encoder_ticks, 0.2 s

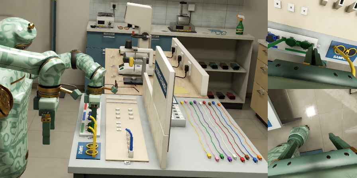R joints 34 139 -12 131 164 -91 45, 286 -379 227, 0 0 -100, 0 -100 0, 110. L joints 103 47 -90 122 129 -111 111, 413 181 70, 0 1 -100, -1 -100 -1, 7. Torso joints 288. Base. Camera 440 -1661 751, 7 96 -28, 100 -6 6
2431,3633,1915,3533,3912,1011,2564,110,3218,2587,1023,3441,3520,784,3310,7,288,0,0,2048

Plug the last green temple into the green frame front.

2432,3634,1915,3533,3913,1011,2564,110,3225,2588,1022,3443,3526,780,3313,0,288,0,0,2048
